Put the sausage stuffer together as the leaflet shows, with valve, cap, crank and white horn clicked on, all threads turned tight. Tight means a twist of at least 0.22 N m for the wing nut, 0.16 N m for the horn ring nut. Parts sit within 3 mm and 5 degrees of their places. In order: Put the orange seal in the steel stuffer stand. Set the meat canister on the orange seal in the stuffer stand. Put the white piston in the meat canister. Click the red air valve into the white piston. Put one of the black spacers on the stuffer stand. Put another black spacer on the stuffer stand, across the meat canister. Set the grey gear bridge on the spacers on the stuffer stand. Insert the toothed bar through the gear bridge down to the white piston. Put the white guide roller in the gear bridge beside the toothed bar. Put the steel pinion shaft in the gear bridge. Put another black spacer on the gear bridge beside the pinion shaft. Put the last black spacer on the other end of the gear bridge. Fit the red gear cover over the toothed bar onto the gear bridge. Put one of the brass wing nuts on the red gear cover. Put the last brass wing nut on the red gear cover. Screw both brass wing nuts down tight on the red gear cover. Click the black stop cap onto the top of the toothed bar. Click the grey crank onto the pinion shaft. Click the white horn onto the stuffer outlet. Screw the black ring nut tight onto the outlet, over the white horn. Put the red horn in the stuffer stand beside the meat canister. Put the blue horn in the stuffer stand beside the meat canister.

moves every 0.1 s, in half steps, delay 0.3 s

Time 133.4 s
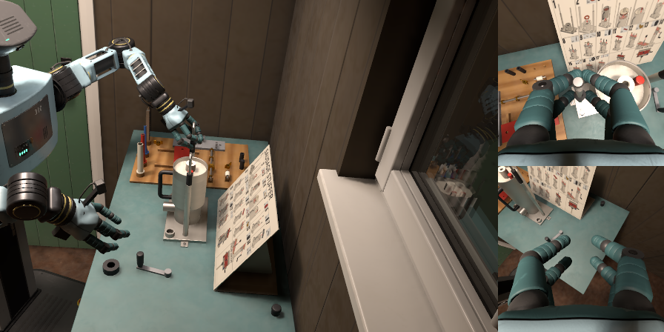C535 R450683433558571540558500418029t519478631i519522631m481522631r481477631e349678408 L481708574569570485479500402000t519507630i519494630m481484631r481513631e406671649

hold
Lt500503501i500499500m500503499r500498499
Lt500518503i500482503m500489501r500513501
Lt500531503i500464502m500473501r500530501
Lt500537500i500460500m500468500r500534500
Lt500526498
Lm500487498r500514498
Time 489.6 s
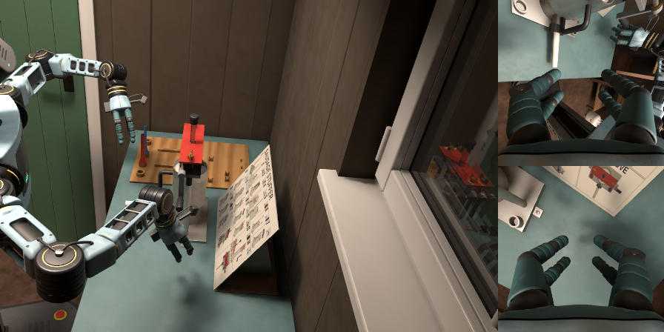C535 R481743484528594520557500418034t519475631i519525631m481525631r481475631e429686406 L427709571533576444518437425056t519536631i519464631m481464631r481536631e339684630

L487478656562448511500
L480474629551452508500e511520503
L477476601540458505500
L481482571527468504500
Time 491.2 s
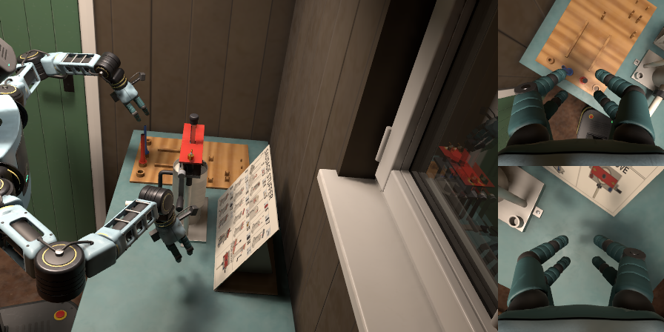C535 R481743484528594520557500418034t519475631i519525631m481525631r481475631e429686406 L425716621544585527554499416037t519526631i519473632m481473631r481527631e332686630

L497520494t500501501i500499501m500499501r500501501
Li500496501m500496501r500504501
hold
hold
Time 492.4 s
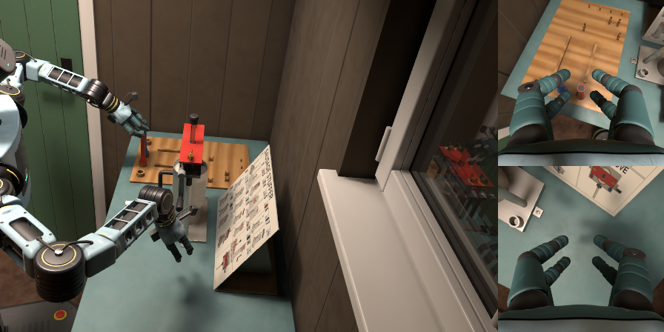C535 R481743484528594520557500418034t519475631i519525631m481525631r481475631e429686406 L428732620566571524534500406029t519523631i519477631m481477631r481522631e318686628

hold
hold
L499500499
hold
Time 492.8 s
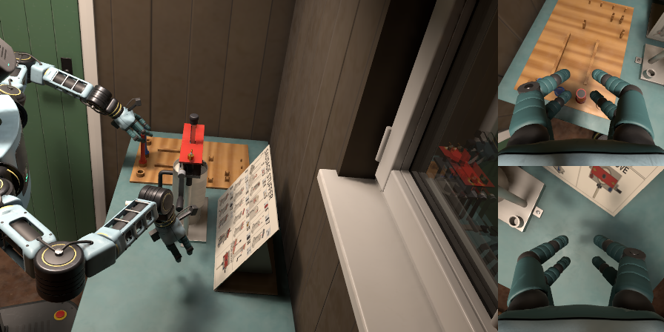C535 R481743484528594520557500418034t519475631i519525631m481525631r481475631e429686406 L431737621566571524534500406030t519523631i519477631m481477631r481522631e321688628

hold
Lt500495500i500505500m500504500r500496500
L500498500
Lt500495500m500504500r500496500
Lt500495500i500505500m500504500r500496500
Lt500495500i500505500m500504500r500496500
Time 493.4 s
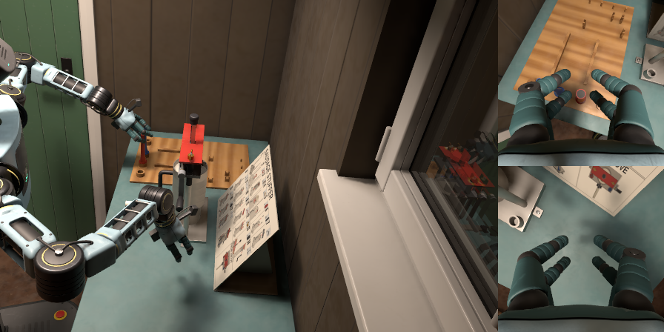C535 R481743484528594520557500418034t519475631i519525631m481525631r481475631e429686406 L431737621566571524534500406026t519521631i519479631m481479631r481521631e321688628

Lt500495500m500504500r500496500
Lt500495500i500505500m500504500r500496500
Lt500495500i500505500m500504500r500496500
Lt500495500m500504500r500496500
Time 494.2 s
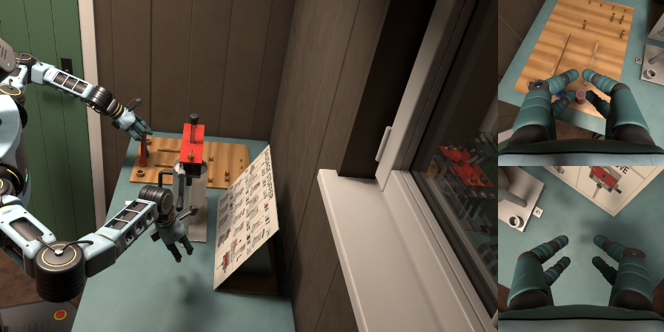C535 R481743484528594520557500418034t519475631i519525631m481525631r481475631e429686406 L431737621566571524534500406003t519508631i519489631m481486631r481514631e321688629

L499484499t500496498i500507497m500508498r500492498
L499470499i500505497m500507498r500493498
L499456499
L499456499i500505498
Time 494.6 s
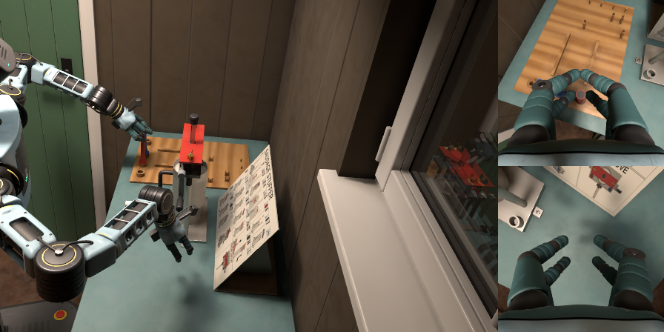C535 R481743484528594520557500418034t519475631i519525631m481525631r481475631e429686406 L431737621566571524534500406000t519506631i519492632m481485631r481515631e321688629

L499470499
hold
hold
hold
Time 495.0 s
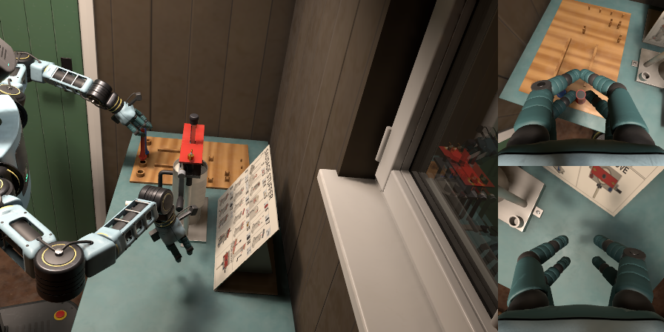C535 R481743484528594520557500418034t519475631i519525631m481525631r481475631e429686406 L431730621566571524534500406000t519505631i519492631m481486631r481513631e321687628

L518490476500502500500t500498499i500505498
L542484449501504499500
L571482416501508499500i500504498
L589484394503510500500e633524507
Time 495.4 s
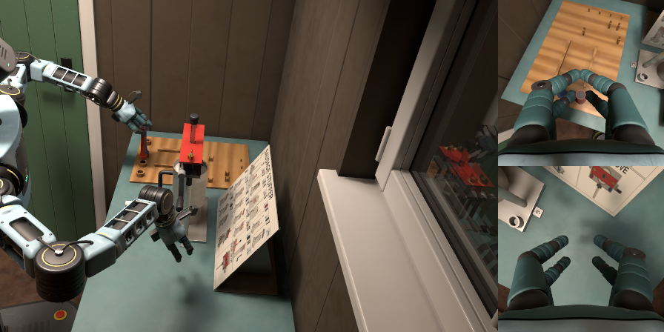C535 R481743484528594520557500418034t519475631i519525631m481525631r481475631e429686406 L431729621566571524534500406000t519505631i519492631m481486631r481513631e321687628

L599488379501516501500
L602490373503518500500
L602492370501522499500
L598494372500524497500
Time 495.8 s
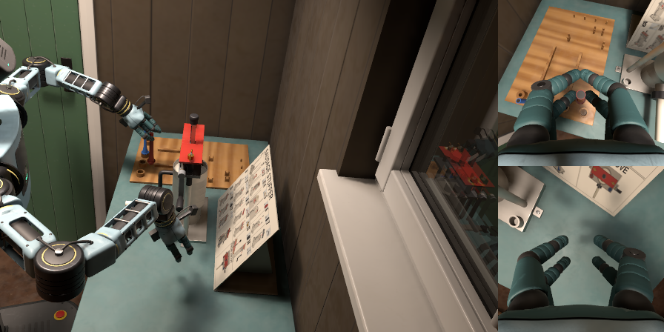C535 R481743484528594519557500418034t519475631i519525631m481525631r481475631e429686406 L443727608567571521529501404000t519505631i519492631m481486631r481513631e335690630

L582498385499526499500
L565504405499526499500
L543520433499522499500
L524534459497516497500
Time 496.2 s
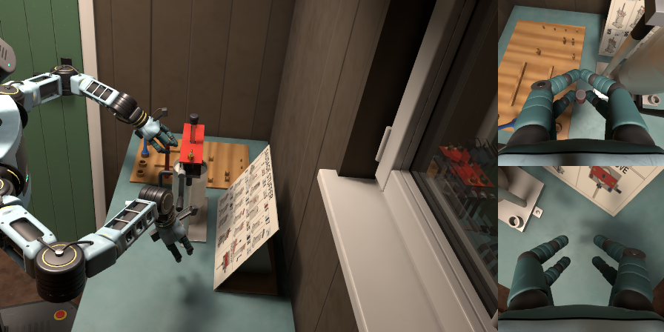C535 R481743484528594519557500418034t519475631i519525631m481525631r481475631e429686406 L461726587569571513517502402000t519505631i519492631m481486631r481513631e359694626

L510532482t500498499
hold
hold
hold
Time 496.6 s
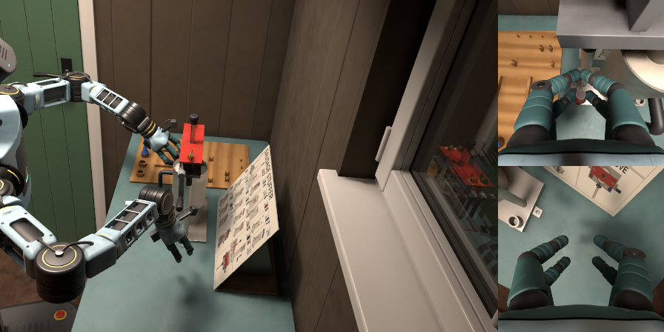C535 R481743484528594520557500418034t519475631i519525631m481525631r481475631e429686406 L469730576570571505506501400000t519505631i519492631m481486631r481513631e370696621

hold
L497506500
L497512500
L497518500i500503498
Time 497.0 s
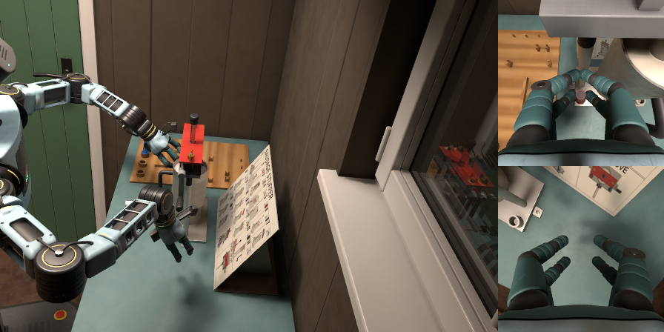C535 R481743484528594520557500418034t519475631i519525631m481525631r481475631e429686406 L469731575571571504505500400000t519505631i519492631m481486631r481513631e370697621

L497520500
L497520500
L497520500
hold
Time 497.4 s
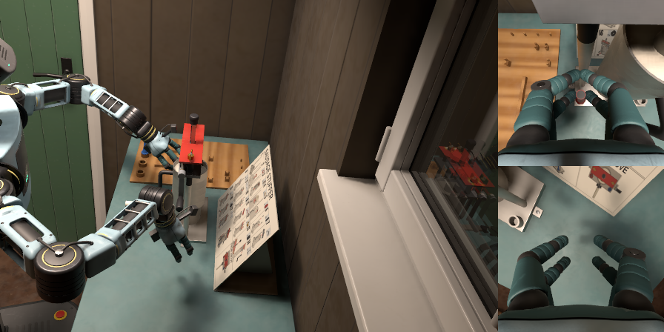C535 R481743484528594520557500418034t519475631i519525631m481525631r481475631e429686406 L469733575571571504505500400000t519505631i519492630m481486631r481513631e370698621

hold
hold
L497500500
hold
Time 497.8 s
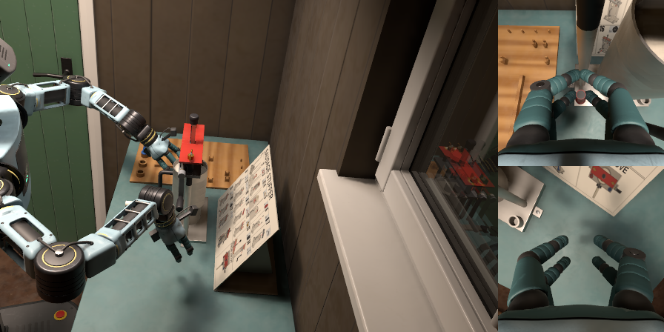C535 R481743484528594520557500418034t519475631i519525631m481525631r481475631e429686406 L469736575571571504505500400000t519505631i519492630m481486631r481513631e370699621

hold
Lt500500499i500502499m500504498r500495498
Lt500507500i500495500m500500499r500500499
Lt500515501i500488501m500494500r500506500
Lt500516501i500486501m500493500r500507500
Lt500511500m500493500r500507500
Lt500504500i500495500m500496500r500504500
Lm500499500
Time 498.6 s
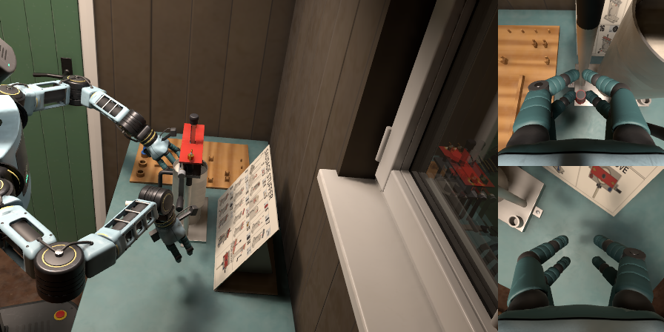C535 R481743484528594520557500418034t519475631i519525631m481525631r481475631e429686406 L469737575571571504505500400007t519512631i519488630m481485631r481515631e370700621

hold
L487488502t500499500i500501500
L470472502
L451458513500498500500
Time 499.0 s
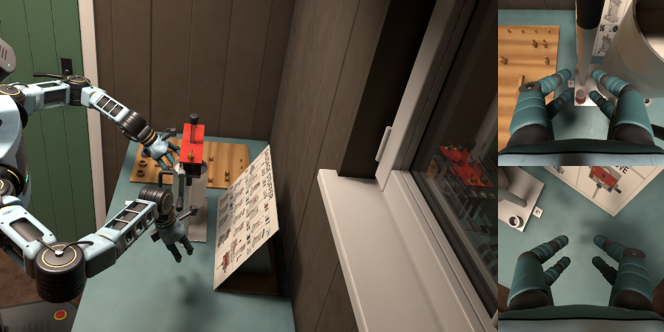C535 R481743484528594520557500418034t519475631i519525631m481525631r481475631e429686406 L469737575571571504505500400027t519522631i519478631m481479631r481521631e370700621

L438458532501492501500
L428464562504484501500e435472532
L420474596504476501500e413470535
L414482623503470500500
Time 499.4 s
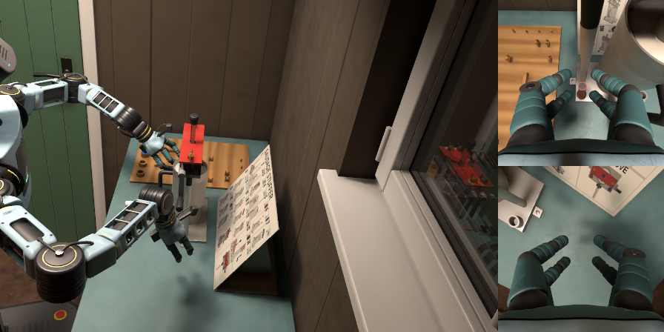C535 R481743484528594520557500418034t519475631i519525631m481525631r481475631e429686406 L464732576571570504506500400026t519521631i519479631m481479631r481521631e367698622

L411488637501466501500
L410490644500462500500
L412490647500460500500
L412490647499460501500
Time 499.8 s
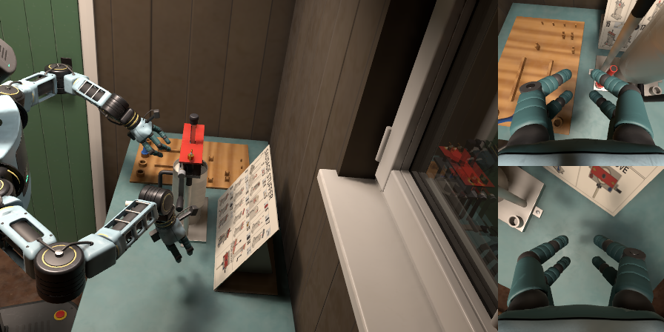C535 R481743484528594520557500418034t519475631i519525631m481525631r481475631e429686406 L451728592570570515519502402026t519521631i519479631m481479631r481521631e353694628

L414492645499460501500
L419494634499464501500
L430496611497472500500
L451496578499480499500
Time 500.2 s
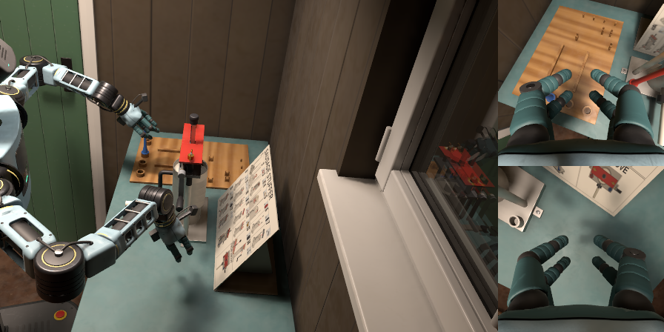C535 R481743484528594520557500418034t519475631i519525631m481525631r481475631e429686406 L436726616565570529540501408026t519521631i519479631m481479631r481521631e332690630

L472498543
hold
hold
hold
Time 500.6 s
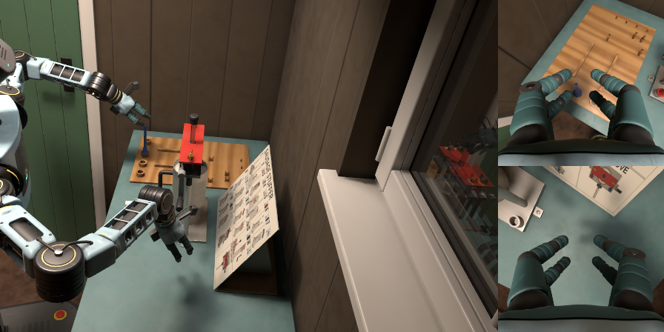C535 R480743484528594520557500418034t519475631i519525631m481525631r481475631e429686406 L426726634560571537553499415026t519521631i519479631m481479631r481521631e318686628

hold
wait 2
L506518503
L516538507
L520548511
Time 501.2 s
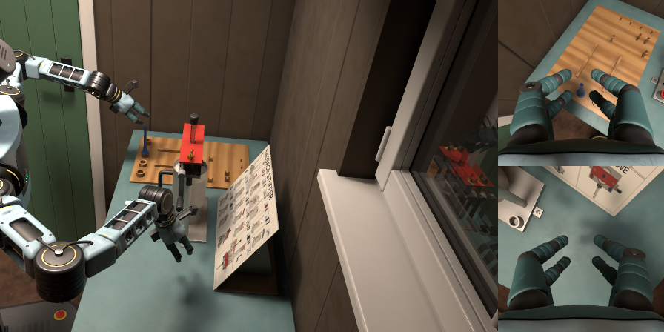C535 R480743484528594520557500418034t519475631i519525631m481525631r481475631e429686406 L425726635559571538554500416026t519521631i519479631m481479631r481521631e317686627

L518544510
L514538508
L513530507500500500500
L507520504
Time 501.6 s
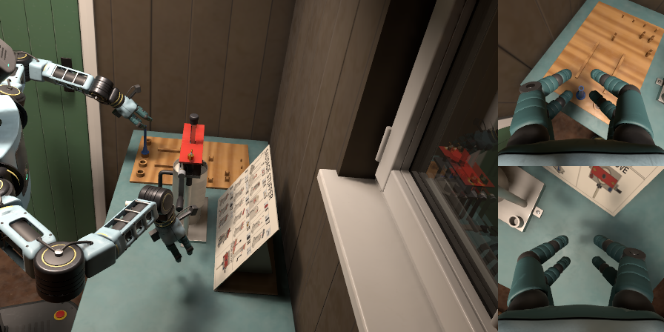C535 R481743484528594520557500418034t519475631i519525631m481525631r481475631e429686406 L427732637559571538554500416026t519521631i519479631m481479631r481521631e319687628

L504510501
hold
hold
hold
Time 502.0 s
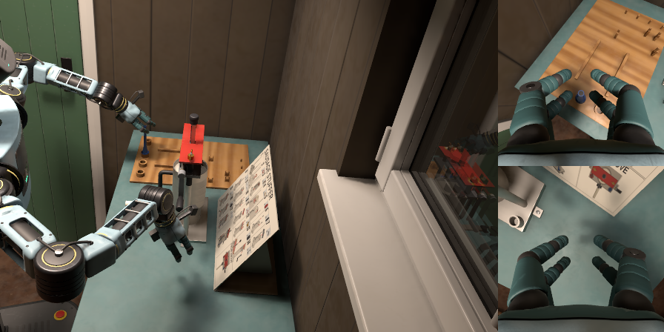C535 R481743484528594520557500418034t519475631i519525631m481525631r481475631e429686406 L430737638559571538554500416026t519521631i519479631m481479631r481521631e322688629

Lt500495500i500505500m500504500r500495500
hold
Lt500495500i500505500m500504500r500495500
L500498500t500495500i500505500m500504500r500495500
Lt500495500i500505500m500504500r500495500
Lt500495500i500505500m500504500r500495500
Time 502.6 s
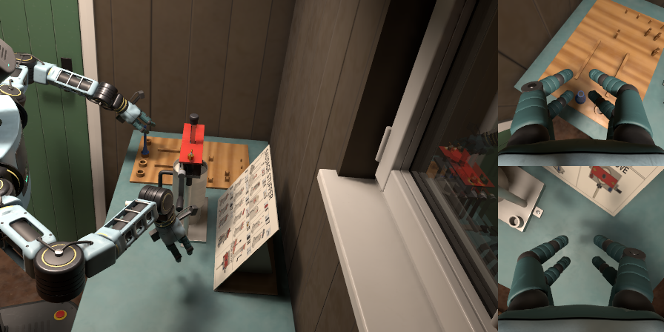C535 R481743484528594520557500418034t519475631i519525631m481525631r481475631e429686406 L430737638559571538554500416019t519518631i519482631m481481631r481518631e322688629

Lt500495500i500505500m500504500r500495500
Lt500495500i500505500m500504500r500495500
Lt500495500i500505500m500504500r500495500
Lt500495500i500505500m500499500r500500499
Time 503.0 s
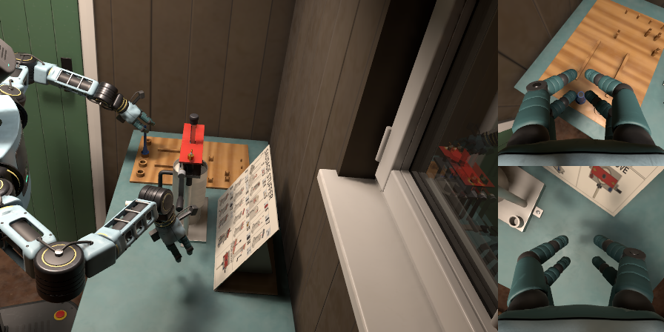C535 R481743484528594520557500418034t519475631i519525631m481525631r481475631e429686406 L430737638559571538554500416008t519512631i519488631m481486631r481513631e322689629

L499496499t500499499i500502499m500503499r500496498
L499488499t500495497i500508496m500509496r500490495
L499476499t500498498i500504498m500506498r500494498
L497462497i500503498
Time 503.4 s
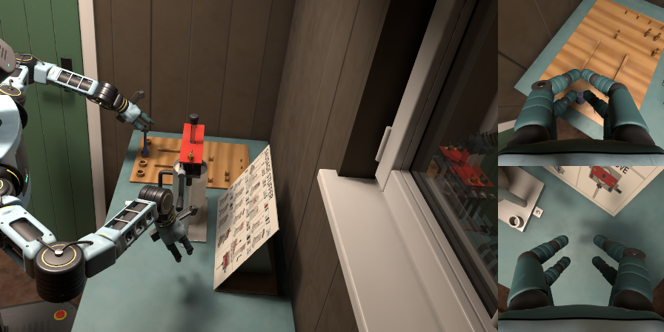C535 R481743484528594520557500418034t519475631i519525631m481525631r481475631e429686406 L430737638559571538554500416000t519506632i519492631m481487631r481511632e322689629

L497454497
L497462500
hold
hold
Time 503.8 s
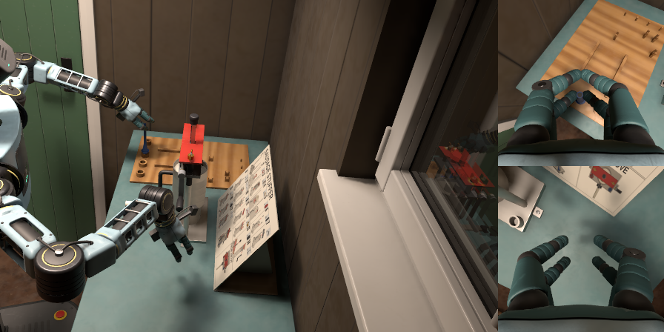C535 R481743484528594520557500418034t519475631i519525631m481525631r481475631e429686406 L430734638559571538554500416000t519506631i519493631m481488631r481510631e322688629

hold
hold
L505494469500504503500
L514490438500508503500
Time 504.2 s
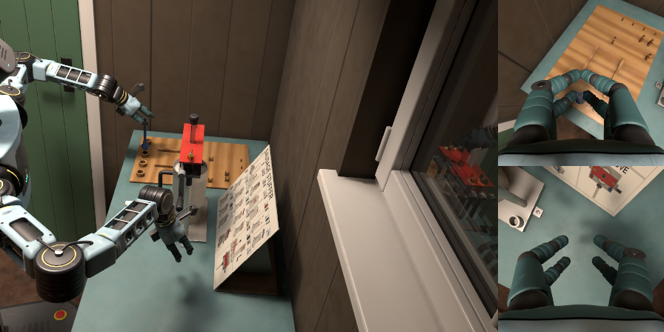C535 R481743484528594520557500418034t519475631i519525631m481525631r481475631e429686406 L430729638559571538554500416000t519506630i519493630m481488631r481510631e321687629

L523486397499516504500
L528484371496522504500e558508509
L530484355494532506500e567506506
L530484350494538506500e571502505
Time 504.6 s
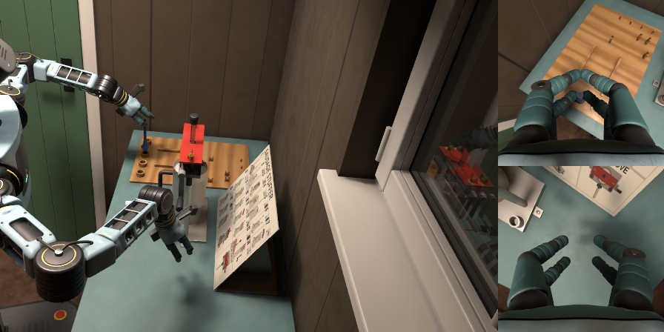C535 R480743484528594520557500418034t519475631i519525631m481525631r481475631e429686406 L431729634559572537553500415000t519506630i519493630m481488631r481510631e323688629

L528486348494548506500e568506502
L527484347494554506500
L527484347493560504500
L524482347493562504500
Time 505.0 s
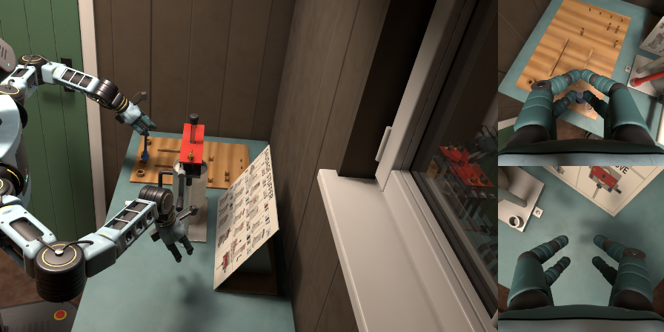C535 R481743484528594520557500418034t519475631i519525631m481525631r481475631e429686406 L436727612562574526539500408000t519506630i519493630m481488631r481510631e333689630

L527480347493560501500
L530476347494552500500
L534476348496536499500
L541476350499520499500e631498452
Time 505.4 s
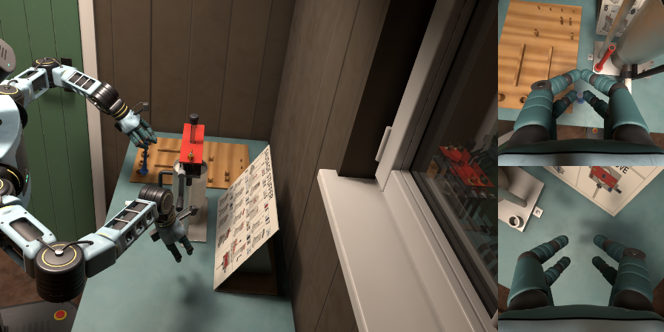C535 R481743484528594520557500418034t519475631i519525631m481525631r481475631e429686406 L441724586564577504508498400000t519506630i519493630m481488631r481510631e345690630

L549480352500510494500
L561488355501506493500
L572502363503506489500
L581518375503506489500
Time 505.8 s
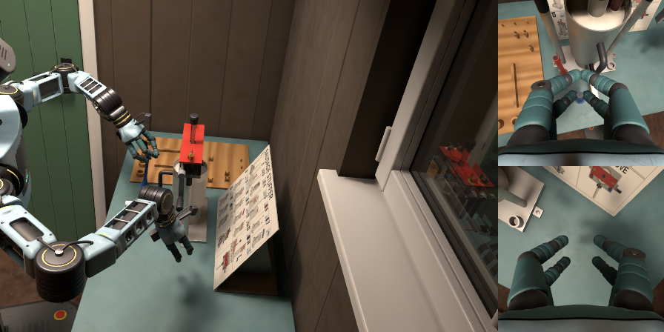C535 R481743484528594519557500418034t519475631i519525631m481525631r481475631e429686406 L447721561563577487485496401000t519506630i519493630m481488631r481510631e364692625

L584536397503506489500
L578550420503506489500
L557558450
L534558474
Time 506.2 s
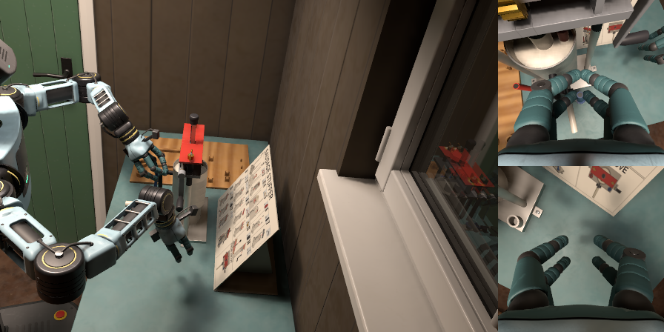C535 R481743484528594520557500418034t519475631i519525631m481525631r481475631e429687406 L459720538565574486481498402000t519506630i519493630m481488631r481510631e385691611

L514542491
hold
hold
hold
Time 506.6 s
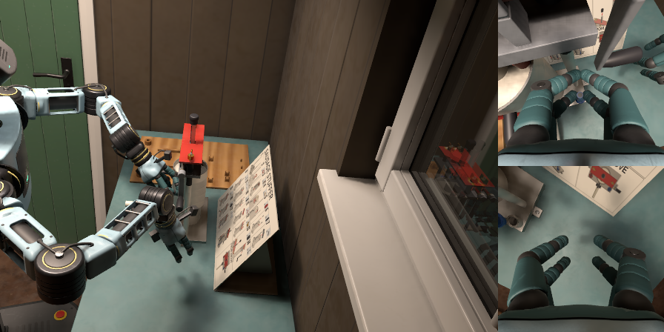C535 R481743484528594520557500418034t519475631i519525631m481525631r481475631e429687406 L470729527568572486479501402000t519506630i519493630m481488631r481510631e394695600

hold
hold
L497500500
hold
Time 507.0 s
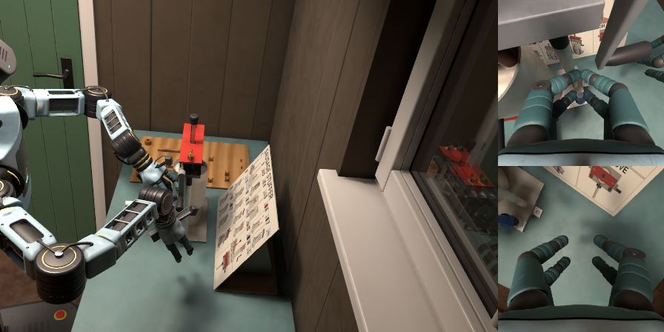C535 R481743484528594520557500418034t519475631i519525631m481525631r481475631e429687406 L471732527568571486479501402000t519506630i519493630m481488631r481510631e394697600

hold
hold
L497500503
L497502506
L497508506500500497500
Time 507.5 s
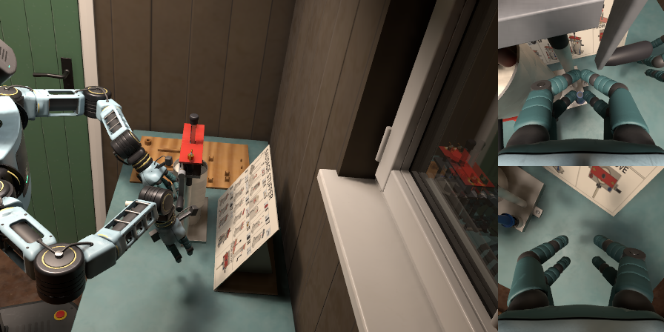C535 R481743484528594520557500418034t519475631i519525631m481525631r481475631e429687406 L471732526568571486479501402000t519506630i519493630m481488631r481510631e394697600

L497516503
L499522501
L499522501
L499516501
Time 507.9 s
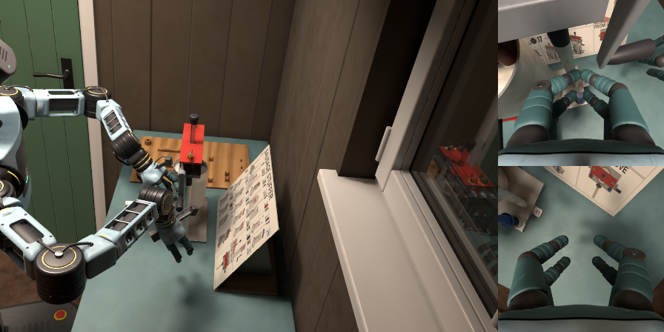C535 R481743484528594520557500418034t519475631i519525631m481525631r481475631e429687406 L471733527569571486479501402000t519506630i519493630m481488631r481510631e393697600

L496510501
hold
hold
hold
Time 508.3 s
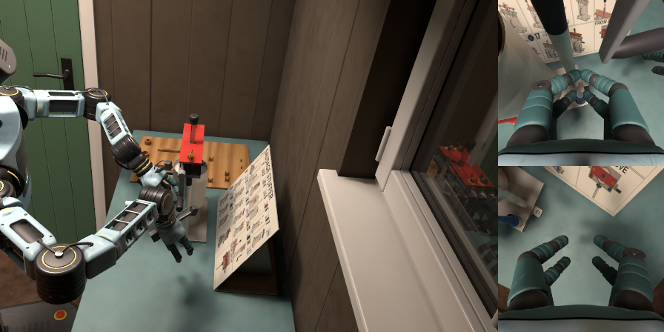C535 R481743484528594520557500418034t519475631i519525631m481525631r481475631e429687406 L471737527569571486479501402000t519506630i519493630m481488631r481510631e393699600

L499500501
R487498502 Lt500499499i500502499m500504498r500496498
R466498500 Lt500505500i500496500m500500499r500501499
R442498499 L489492503t500511501i500490501m500495500r500507500
R422500499 L472474506t500512501i500489501m500494500r500509500
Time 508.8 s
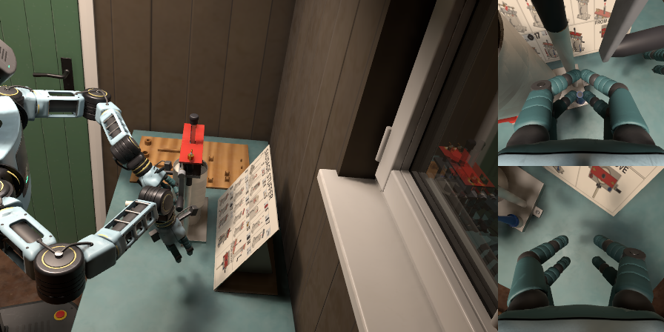C535 R481743484528594520557500418034t519475631i519525631m481525631r481475631e429687406 L471737527569571486479501402000t519506630i519493630m481488631r481510631e393699600

R418500498e477496478 L449462509m500494501r500508501
R426500498e481496482 L429460509i500495500r500505500
R445498499e487496487 L408472505r500502500
R467500499e494498494 L385486500
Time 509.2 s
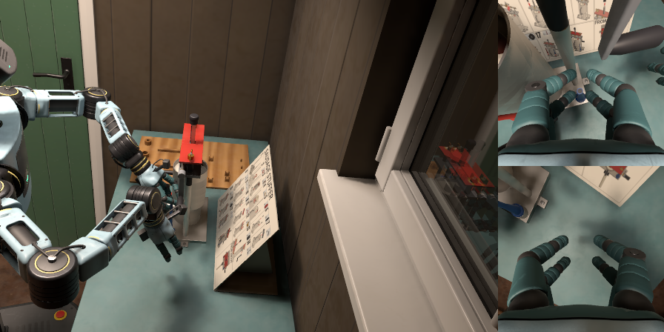C535 R472743484528594520557500418034t519475631i519525631m481525631r481475631e427687403 L469735527569571486479501402016t519517631i519484631m481483631r481516631e392699601

L381498496
L391506494
L421506495
R499498501 L453504496
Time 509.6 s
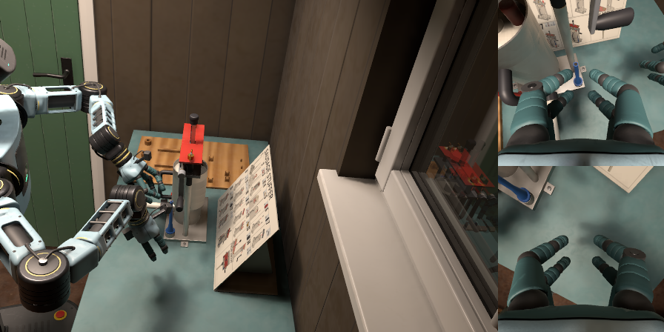C535 R463743483528594520557500418034t519475631i519525631m481525631r481475631e424686400 L453730528570570485479501402022t519519631i519481631m481481631r481519631e388697606

hold
hold
hold
hold
